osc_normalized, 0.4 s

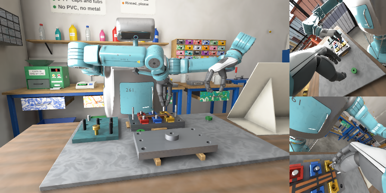R 393 87 974, -4 3 -100, -70 71 5, 3, tips 16 38 124, 24 57 125, 6 54 125. L 429 306 1035, 0 0 -100, -8 100 0, 41, tips 15 -18 124, 23 -74 126, 7 -74 125. Base. Camera 1033 -118 1136, -96 18 -19, 18 98 0

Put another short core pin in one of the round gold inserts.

[-0.004, 0.003, -0.054, 0.043, 0.048, 0.000, 1.00, -0.004, -0.006, 0.000, -0.005, -0.012, -0.007, 0.000, 0.000, 0.000, 0.000, 0.000, 0.000, 0.000, 0.000, 0.000, 0.15, 0.000, 0.000, 0.000, 0.000, 0.000, 0.000, 0.000, 0.000, 0.000, 0.000, 0.000, 0.000]
